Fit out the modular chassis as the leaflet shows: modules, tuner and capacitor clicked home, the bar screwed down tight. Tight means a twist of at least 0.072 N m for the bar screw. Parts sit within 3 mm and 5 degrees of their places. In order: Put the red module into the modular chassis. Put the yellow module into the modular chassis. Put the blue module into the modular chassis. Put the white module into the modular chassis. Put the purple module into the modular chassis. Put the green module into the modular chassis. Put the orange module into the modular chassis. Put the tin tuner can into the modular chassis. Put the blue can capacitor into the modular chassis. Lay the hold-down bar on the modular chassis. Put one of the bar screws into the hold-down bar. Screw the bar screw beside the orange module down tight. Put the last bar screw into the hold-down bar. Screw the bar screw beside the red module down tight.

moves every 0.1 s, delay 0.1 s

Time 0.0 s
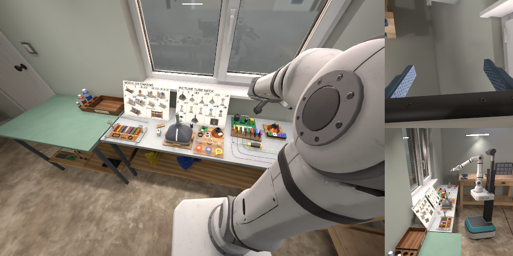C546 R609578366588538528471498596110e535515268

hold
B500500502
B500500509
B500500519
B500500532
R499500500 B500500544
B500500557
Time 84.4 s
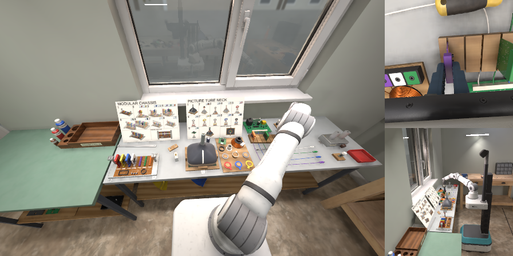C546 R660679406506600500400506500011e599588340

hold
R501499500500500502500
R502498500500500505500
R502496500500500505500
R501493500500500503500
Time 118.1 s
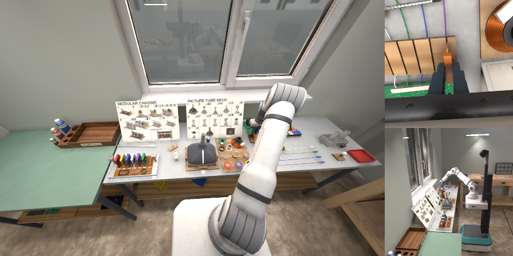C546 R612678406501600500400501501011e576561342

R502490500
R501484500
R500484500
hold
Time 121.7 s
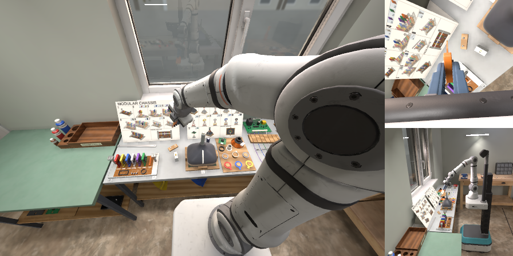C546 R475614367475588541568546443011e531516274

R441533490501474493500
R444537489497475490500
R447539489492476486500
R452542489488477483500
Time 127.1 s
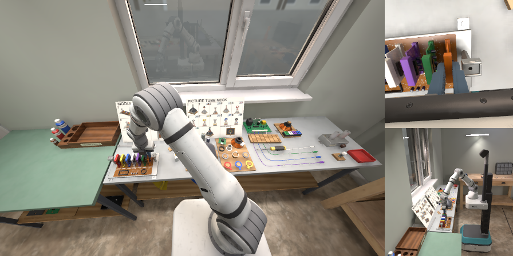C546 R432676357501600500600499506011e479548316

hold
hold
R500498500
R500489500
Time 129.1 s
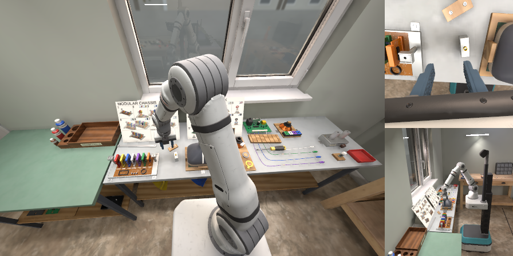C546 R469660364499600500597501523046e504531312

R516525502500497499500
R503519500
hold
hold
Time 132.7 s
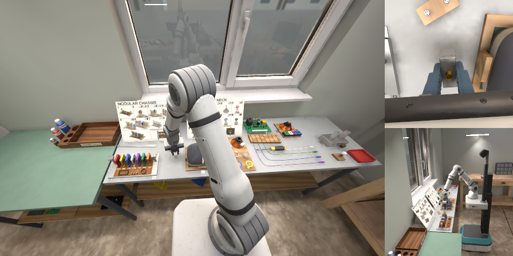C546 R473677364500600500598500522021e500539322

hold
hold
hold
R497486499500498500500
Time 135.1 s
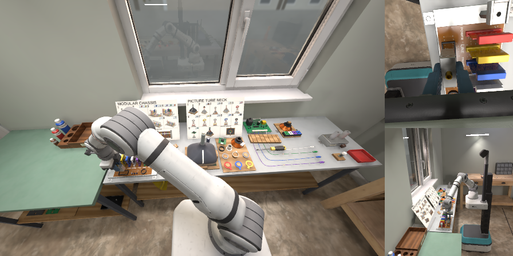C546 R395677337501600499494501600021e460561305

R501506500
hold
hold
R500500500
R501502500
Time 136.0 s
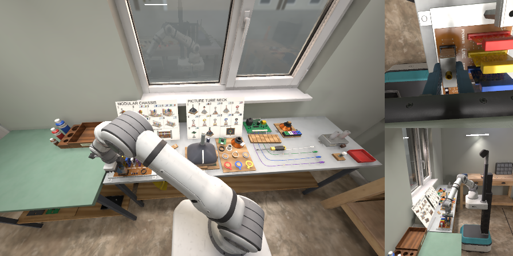C546 R395682337500600499493501600021e459563305

R500504500
R501505500
R500506500
R500506500
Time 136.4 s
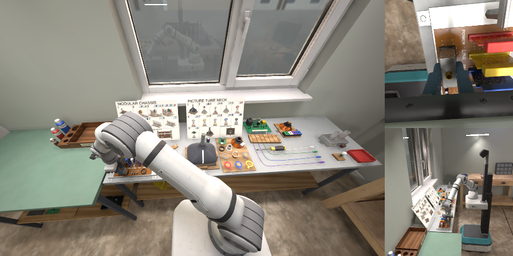C546 R395684337500600499493501600021e458564306

R500506500
R500505500
R500508500
R500510500
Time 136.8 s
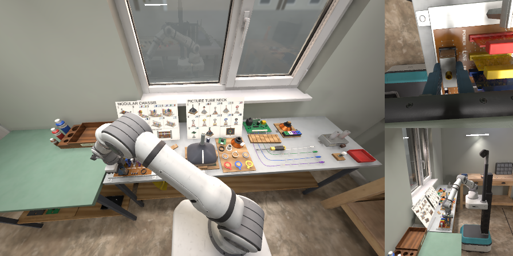C546 R395685338500600499493501600021e458565306

R500513500500501500500
R499500500500500500500
hold
hold
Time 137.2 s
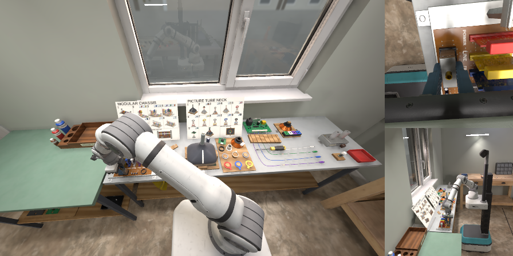C546 R396685337500600499493501600021e458564306

hold
hold
hold
R499498501500500500500
R499497501
hold
hold
R500500500
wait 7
R500500500500500500510
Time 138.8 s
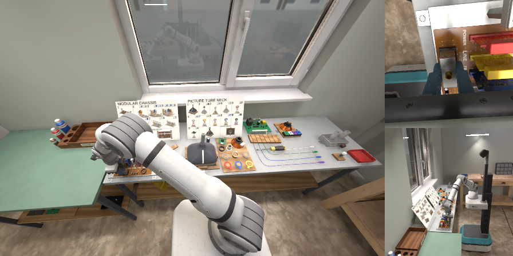C546 R395685337500600499493501600021e458564306

hold
hold
hold
R500498500
R500490500
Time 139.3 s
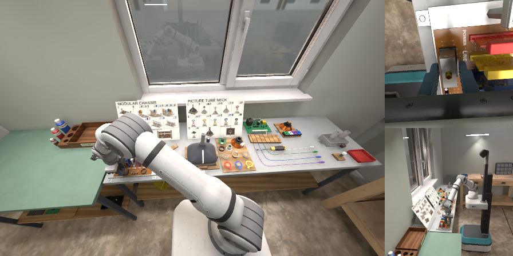C546 R395685337500600499493501600031e458564306

R500481500
R500473500
R500472500
R500475500
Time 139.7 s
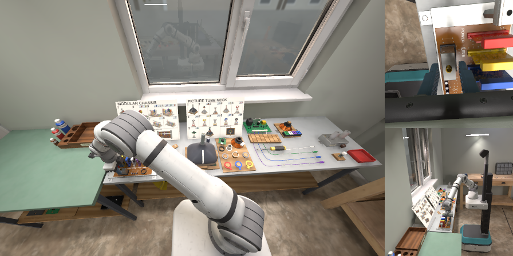C546 R395677337500600499493501600031e461559304

R500481500
R500490500
hold
hold
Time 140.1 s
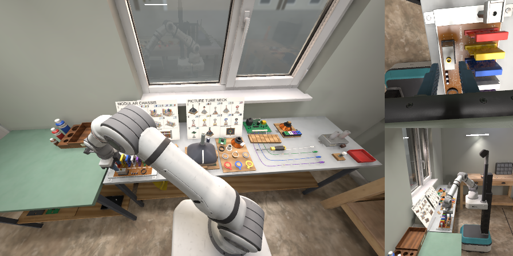C546 R395671337500600499493501600031e463556304

R507488504500502500515
R516477508501503501500
R531470516503506505500
R543473521504508507500
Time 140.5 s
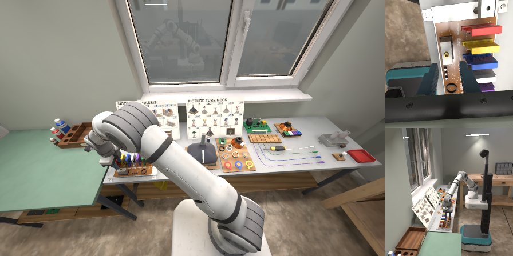C546 R399665339499600500496500600042e469549303

R551475527506510510500
R554478528508511511500
R555480529508512511500
R555481529508512510500
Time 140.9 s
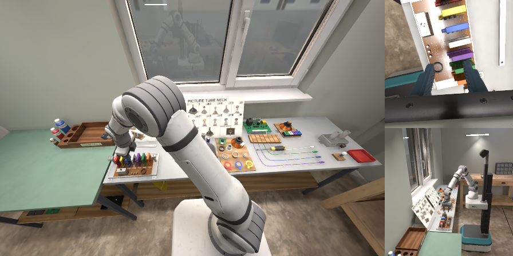C546 R420655350485598511511491599046e488534303

R556482529507513508500
R557482528505514505500
R557482528503515503500
R557483528502516501500
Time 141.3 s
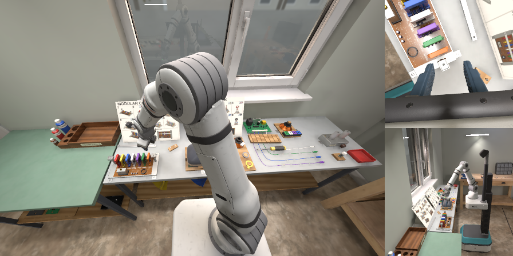C546 R443647362477595522531485594046e505526300

R558483528501516501500
R559482528501516501500
R559482529501516501500
R558482528502516501500
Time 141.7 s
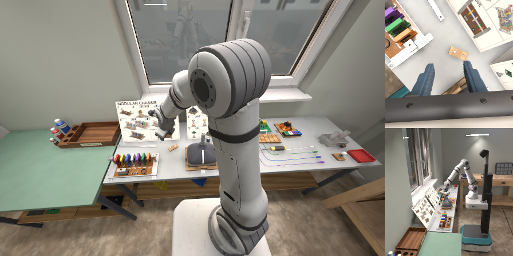C546 R467640373481594529552485584046e517522298

R558482528502516500500
R559482528502516500500
R559483528499515499500
R560484527495515498500
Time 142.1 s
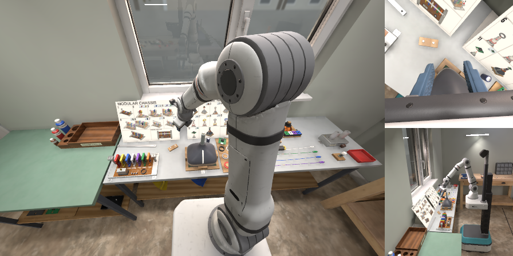C546 R490633385486593535569484571046e525520296

R560487526490514496500
R560494525486513495500
R557509523484513496500
R552526521483512497500
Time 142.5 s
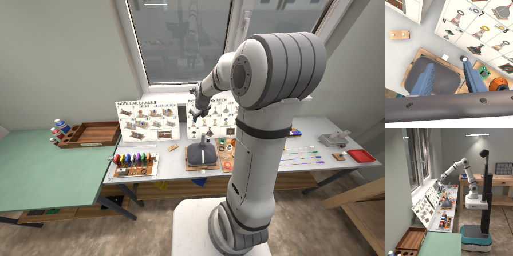C546 R515629395496597522581490558046e530523306

R539543515484511498500
R525556509486509498500
R512562504491507499500
R505561502496504499500
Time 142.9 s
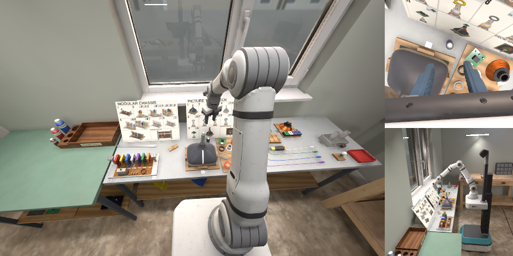C546 R529648400500600501588499547046e532534326

R501550500
R500536499
R500519500
R500507500
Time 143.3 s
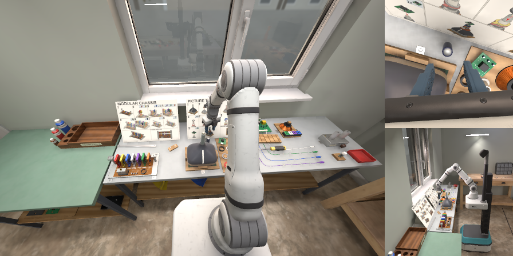C546 R530666400500600499589500545046e532541335

hold
hold
hold
R499511499
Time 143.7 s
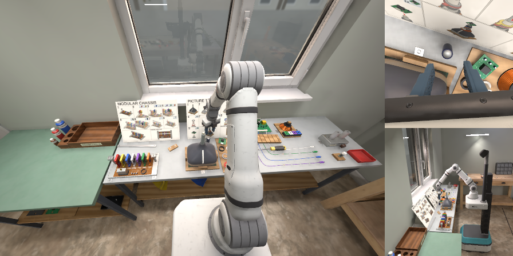C546 R530667400501600500589500545046e532541335

R499523499
R499533498500501501500
R499535499
R499532499
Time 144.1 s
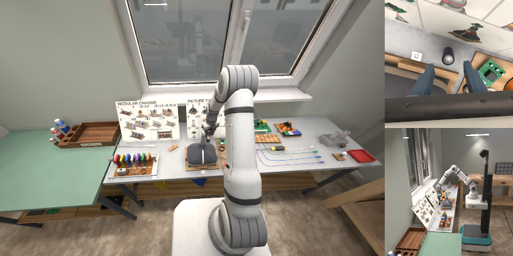C546 R529679399500600500590500544046e532547341

R499526500
R499519500
R500513499
R500506500
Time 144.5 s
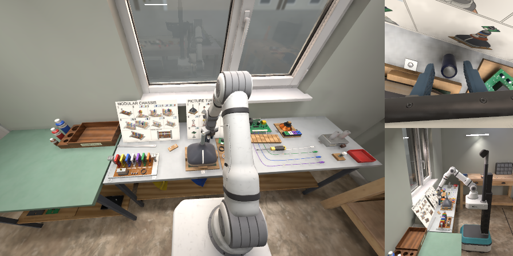C546 R529688399500600500590500544046e531552345

hold
hold
hold
R500500499500500500460
R500500499500500500460
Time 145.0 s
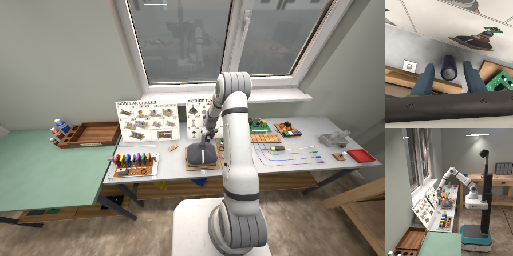C546 R529688399500600500590500544046e531553346

R500500500500500500460
R500500500500500500461
R500500500
hold
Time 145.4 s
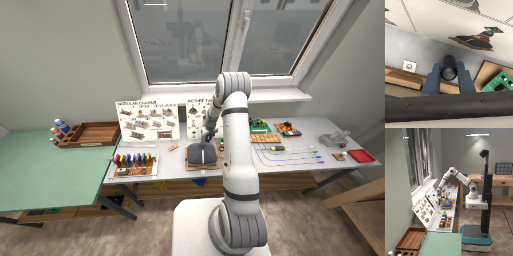C546 R529688399500600500590500544024e531553346

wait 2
R500497500
R500493500
R500485500
R500478500
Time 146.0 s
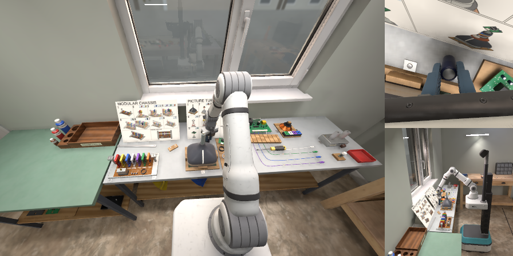C546 R529686399500600500590500544023e531551344

R500474500
R500476499
R500482499
R500491500
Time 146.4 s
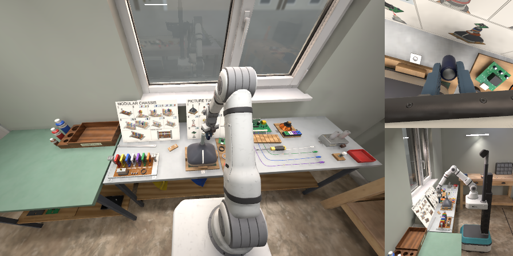C546 R529677399500600500590500544023e532545339

hold
hold
hold
R500485500
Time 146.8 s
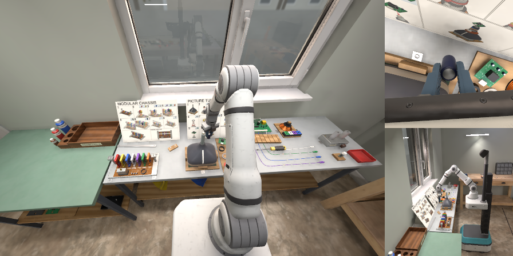C546 R529676399500600500590500544023e532545339

R500469500
R500451499
R500442499501499500500
R498436500504498500500
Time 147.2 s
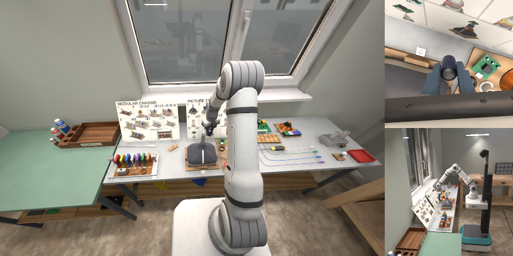C546 R529662399500600500590500544023e532537329

R494435499508498500500
R485437497514497501500
R475442496520496502500
R461456491523496504500
